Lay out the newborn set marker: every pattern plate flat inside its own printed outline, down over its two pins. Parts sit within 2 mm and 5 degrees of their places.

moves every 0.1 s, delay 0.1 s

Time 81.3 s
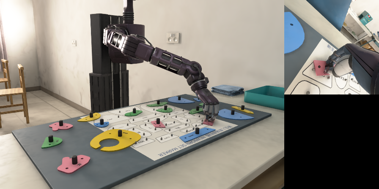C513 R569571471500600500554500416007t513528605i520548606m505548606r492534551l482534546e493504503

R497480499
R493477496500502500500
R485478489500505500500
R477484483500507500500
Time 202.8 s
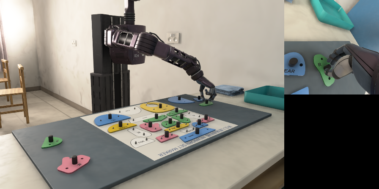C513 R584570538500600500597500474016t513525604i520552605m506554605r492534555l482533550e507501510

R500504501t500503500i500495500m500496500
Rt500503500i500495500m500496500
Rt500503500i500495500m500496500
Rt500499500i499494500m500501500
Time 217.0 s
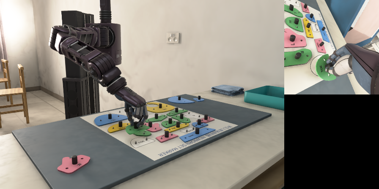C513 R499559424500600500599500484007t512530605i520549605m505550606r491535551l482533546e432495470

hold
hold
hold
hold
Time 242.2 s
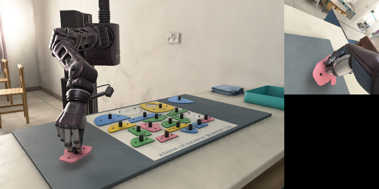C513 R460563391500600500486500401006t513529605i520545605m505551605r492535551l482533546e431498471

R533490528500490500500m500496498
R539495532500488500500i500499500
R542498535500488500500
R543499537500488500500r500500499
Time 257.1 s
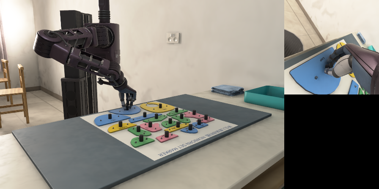C513 R485571509506600498552498586017t513524605i520553605m505556606r491534551l482534546e414500477

R500468501t500487500i500514500m500513500r500500502
R501462501500500501500t500483500i500517500m500517500l500500501e489499506
R501457501501500502500r500500502l500500501e492501505
R502454501501500503500e496502502
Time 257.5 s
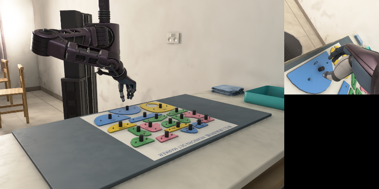C513 R484559509506600498552498586042t513512605i520567606m506568605r491534554l482533549e409499480

R501455501501500503500
R501458501501500504500r500499501l501500501
R501463501e506490496
R502470501500500502500e505486496
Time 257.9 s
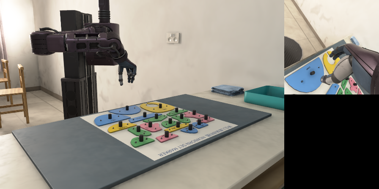C513 R484538509501600500552500585056t513505604i520573605m506574605r491534555l482533550e409497480

R502482501e503489497
hold
hold
hold
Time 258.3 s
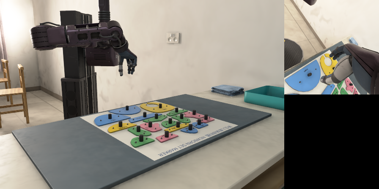C513 R485532509500600500552500585056t513505604i520573605m506574605r491533556l482533550e410495479

hold
hold
hold
hold
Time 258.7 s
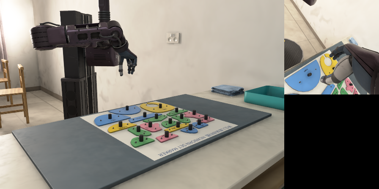C513 R485532509500600500552500585056t513505604i520573605m506574605r491533556l482533550e410495479

hold
hold
hold
hold
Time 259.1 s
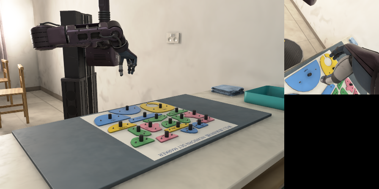C513 R485532509500600500552500585056t513505604i520573605m506574605r491533556l482533550e410495479

done
